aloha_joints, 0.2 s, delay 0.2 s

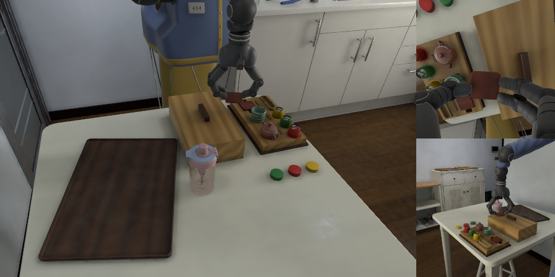R joints 125 28 -117 122 -66 21 -67, 629 -82 140, 1 0 -100, -37 -93 -1, 45, tips 0 -36 159, 15 32 160, -15 32 160. Torso joints 504. Camera 1389 -462 636, -73 29 -62, 34 94 3
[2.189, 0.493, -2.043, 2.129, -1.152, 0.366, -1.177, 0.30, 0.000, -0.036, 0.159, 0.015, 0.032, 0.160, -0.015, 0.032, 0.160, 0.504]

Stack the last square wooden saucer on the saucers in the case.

[2.153, 0.374, -1.986, 2.209, -1.095, 0.322, -1.225, 0.20, 0.000, -0.032, 0.158, 0.015, 0.028, 0.159, -0.015, 0.028, 0.159, 0.503]
